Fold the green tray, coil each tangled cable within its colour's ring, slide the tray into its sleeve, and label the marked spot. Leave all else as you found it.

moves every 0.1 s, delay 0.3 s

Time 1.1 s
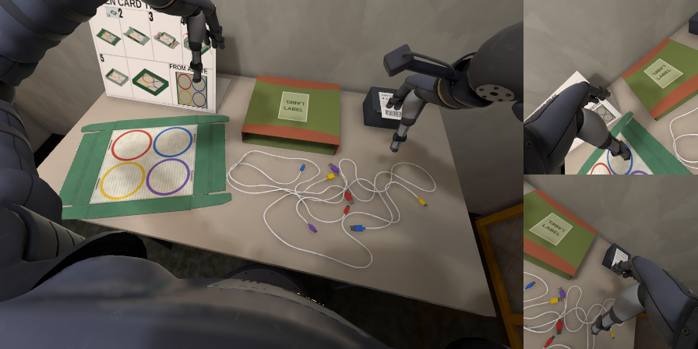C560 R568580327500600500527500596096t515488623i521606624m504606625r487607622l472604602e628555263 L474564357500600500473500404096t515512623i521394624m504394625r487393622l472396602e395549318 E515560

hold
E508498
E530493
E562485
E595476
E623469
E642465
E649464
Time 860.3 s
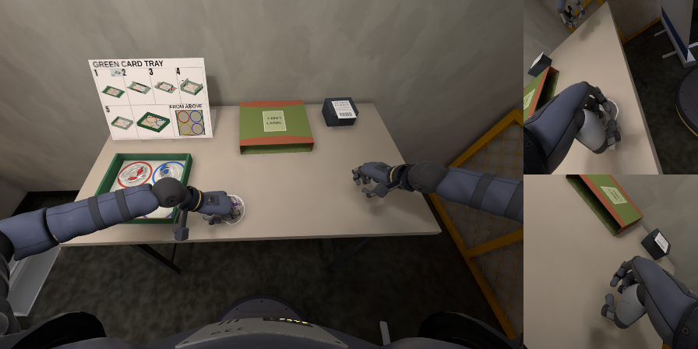C554 R581647343500600500463500593006t517532606i518562608m507543574r490540566l479539559e634562264 L471659320500600500405500469006t518468607i518438608m506457574r490459566l478461559e382590275 E500554

L500503500501458500500
L500504500501459501500
L499503500500468501500
L500502500500484500500
L500501500
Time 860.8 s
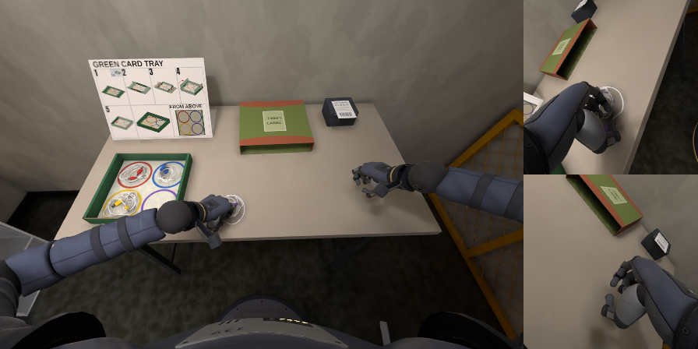C554 R581647343500600500463500593006t517532606i518562608m507543574r490540566l479539559e634562264 L471660320501600500452500412006t518468607i518438608m506457574r490459566l478461559e388606261 E500554

L500501500500500501500
hold
L500500500
L500501500500505500500i500501500
L500504499500514500500t500497499i500503499m500500498r500500498l501500499
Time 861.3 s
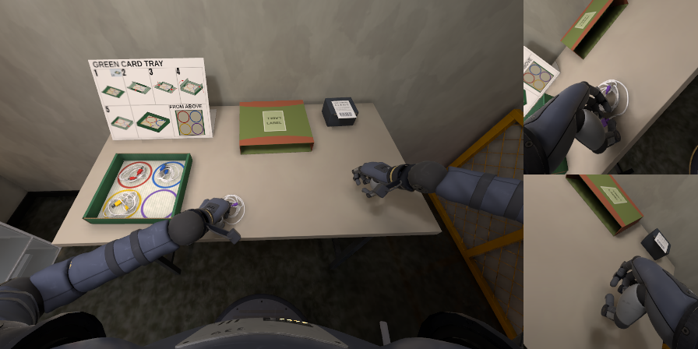C554 R581647343500600500463500593006t517532606i518562608m507543574r490540566l479539559e634562263 L471660320500600500472500404006t518468607i518438608m506457574r490459566l478461559e391610259 E500554

L499508500500517500500t500500499i500501500m499500500r500500501l501500500
L499511501500512500500t500497499i500503499m500500499r500500499l500500499
L500510500500506500500t500501500i500500501m500500501r500500501l500500501
L501505500t500498499i500502499m500500499r500500499l500500499
Lt500499501i500501501m500500501r500500501l500500501
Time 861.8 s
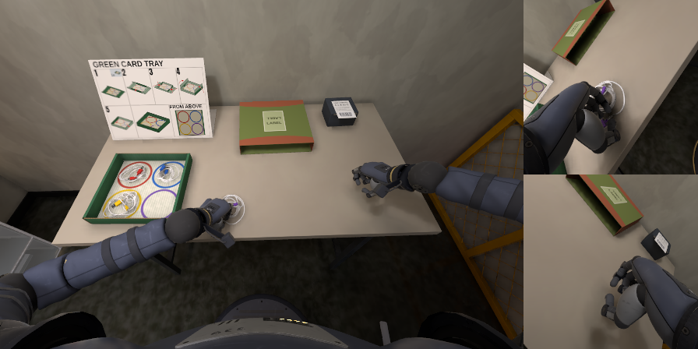C554 R581647343500600500463500593006t517532606i518562608m507543574r490540566l479539559e634562264 L471662320500600500457500410004t518467606i518439607m506457573r490459565l479461559e388607261 E500554

Lt500499500i500502499
Lt500498499i500503499m500500498r500500498l500499498
L500501501t500500501i500499500m500499501r500500501l500500501
L502502503t500500501i500499501r500500501l500500501
L502503504
L502505503
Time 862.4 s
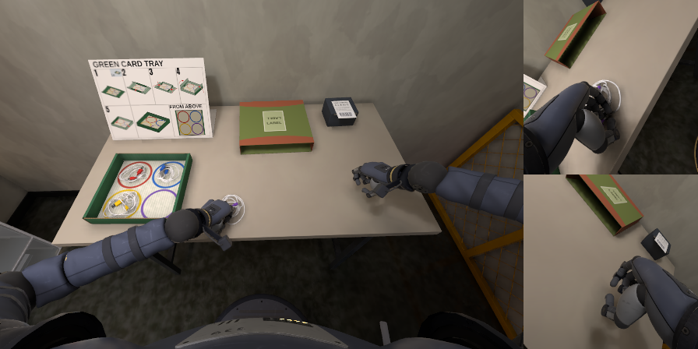C554 R581647343500600500463500593006t517532606i518562608m507543574r490540566l479539559e634562264 L471665320500600500452500412001t518465606i518442607m506457573r490460565l479461559e388606261 E500554

L501505502
Li499497502
L500504500i499496503
Li499495503
hold
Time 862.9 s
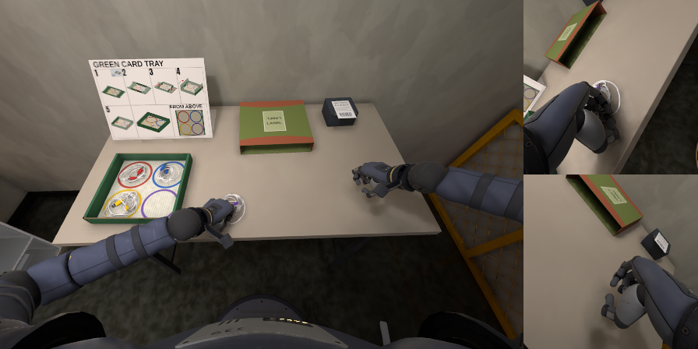C554 R581647343500600500463500593006t517532606i518562608m507543574r490540566l479539559e634562264 L472666322500600501452501412000t518465607i519444606m506456574r490459566l478461560e389607262 E500554

Lt500495500i500502502
Li500503502
Li500503501
Lt500496500i501504500
Lt500496500i501504500
hold
Li499500500
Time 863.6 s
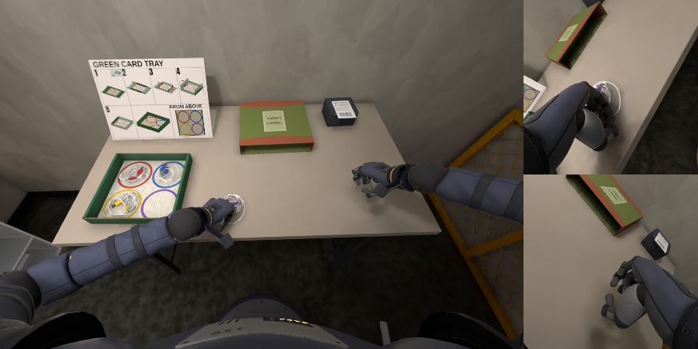C554 R581648343500600500463500593006t517532606i518562608m507543574r490540566l479539559e633562264 L472665322500600501452501412000t518461607i519446608m506456574r490459566l478461560e389607262 E500554

Lt500497497i500503498m500500499r500500499l501500499
Lt500495496i500505497m500500497r500500497l501500497
Li501505498
Lm500500497r500500497l500500497
L496503499499505500500m500500497r500500497l500500498
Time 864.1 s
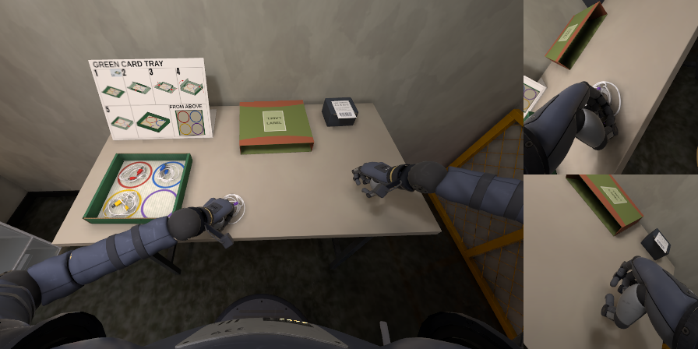C554 R581647343500600500463500593006t517532606i518562608m507543574r490540566l479539559e633562264 L472665322500600501452501412000t518459607i519447608m506456574r490459566l479461559e389607262 E500554

L492501501499515500500m500500497l500500498e486481511
L488499503499523501500m500500497r499500497l500499498
L487498506499527501500m500500497l500499498
L489498506499528500500m500500497r500499498l500499498
L491498507499526500500m500500497r500499498l500499498
